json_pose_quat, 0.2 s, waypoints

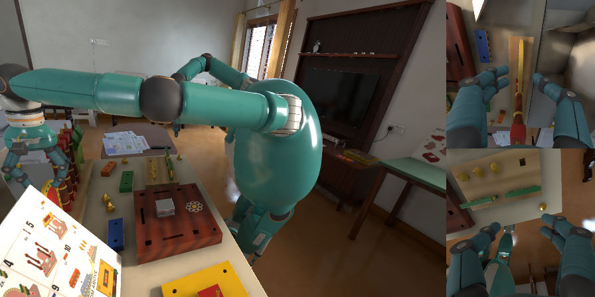R 384 -176 204, 0 0 -100, 14 -99 0, 67, tips 0 -43 145, 12 42 146, -12 41 146. L 631 336 218, 0 0 -100, 93 36 0, 38, tips 0 28 146, 12 -27 147, -12 -27 147. Base. Camera 241 795 539, -9 -92 -38, -99 5 12
{"right": {"position": [0.384, -0.176, 0.204], "rotation": [0.000, 0.997, 0.073, -0.002], "gripper": 0.067, "thumb": [0.000, -0.043, 0.145], "index": [0.012, 0.042, 0.146], "middle": [-0.012, 0.041, 0.146]}, "left": {"position": [0.631, 0.336, 0.218], "rotation": [0.002, -0.567, -0.824, 0.001], "gripper": 0.038, "thumb": [0.000, 0.028, 0.146], "index": [0.012, -0.027, 0.147], "middle": [-0.012, -0.027, 0.147]}, "base": [0.000, 0.000, 0.000]}

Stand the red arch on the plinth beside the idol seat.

{"right": {"position": [0.385, -0.175, 0.204], "rotation": [0.000, 0.997, 0.072, -0.002], "gripper": 0.068, "index": [0.012, 0.042, 0.147], "middle": [-0.012, 0.042, 0.147]}, "left": {"position": [0.630, 0.338, 0.194], "gripper": 0.023, "thumb": [0.000, 0.019, 0.146], "index": [0.012, -0.019, 0.147], "middle": [-0.012, -0.019, 0.147]}, "base": [-0.001, 0.000, 0.000]}
